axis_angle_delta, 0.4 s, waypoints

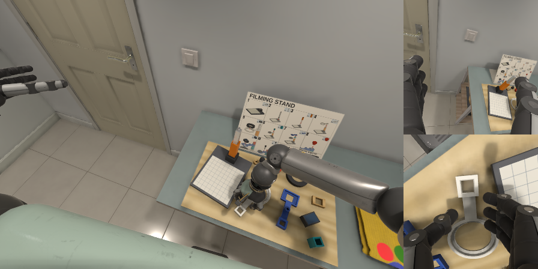R 413 -100 830, -7 5 -100, 55 84 0, 36, tips 0 -28 145, 23 26 147, 0 26 147, -23 27 146. L 398 489 1335, 88 -30 -36, -23 -95 23, 126, tips 0 76 145, 23 -74 147, 0 -74 147, -23 -74 147. Base. Camera 124 20 1632, 58 15 -80, 25 -97 0

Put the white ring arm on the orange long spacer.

right position: -0.1 -0.1 -3.2; rotation: -0.09 0.02 1.00 0.5; gripper: 3.6; thumb: 0.0 0.1 0.0; index: 0.0 -0.1 -0.1; middle: 0.0 -0.1 -0.1; ring: 0.0 -0.1 0.1
left position: 0.0 0.0 0.0; rotation: 0.96 0.27 0.00 0.1
base: 0.0 0.0 0.0
